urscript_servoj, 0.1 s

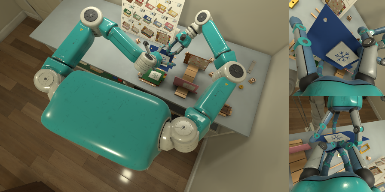R joints 78 39 -60 67 134 -100 22, 450 -104 206, -61 51 -61, 78 55 -30, 2, tips 0 -7 122, 7 0 123, 0 8 122, -8 0 123. L joints 100 18 -83 112 -129 92 110, 421 -58 175, 69 -9 -72, 71 -8 70, 124, tips 0 69 123, 92 0 112, 0 -69 123, -93 0 111. Torso joints 410. Base. Camera -28 -199 845, 29 19 -94, 38 -92 -6
servoj([1.3619, 0.6829, -1.0493, 1.1619, 2.3368, -1.7462, 0.3769]) # right
rq_move(252) # right
set_thumb([0.000, -0.007, 0.122]) # right
set_index([0.007, 0.000, 0.123]) # right
set_middle([0.000, 0.008, 0.122]) # right
set_ring([-0.008, 0.000, 0.123]) # right
servoj([1.7481, 0.3083, -1.4424, 1.9472, -2.2458, 1.6012, 1.9277]) # left
rq_move(4) # left
set_thumb([0.000, 0.069, 0.123]) # left
set_index([0.092, 0.000, 0.112]) # left
set_middle([0.000, -0.069, 0.123]) # left
set_ring([-0.093, 0.000, 0.111]) # left
set_torso([0.410])
set_base([0.000, 0.000, 0.0000])

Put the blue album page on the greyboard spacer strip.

rq_move(255) # right
set_thumb([0.000, 0.002, 0.117]) # right
set_index([-0.009, -0.002, 0.113]) # right
set_middle([0.000, -0.004, 0.115]) # right
set_ring([0.006, -0.002, 0.115]) # right
servoj([1.7486, 0.3087, -1.4422, 1.9480, -2.2457, 1.6019, 1.9280]) # left
rq_move(15) # left
set_thumb([0.000, 0.065, 0.123]) # left
set_index([0.096, 0.000, 0.108]) # left
set_middle([0.000, -0.065, 0.123]) # left
set_ring([-0.096, 0.000, 0.108]) # left
set_base([0.000, 0.000, -0.0001])
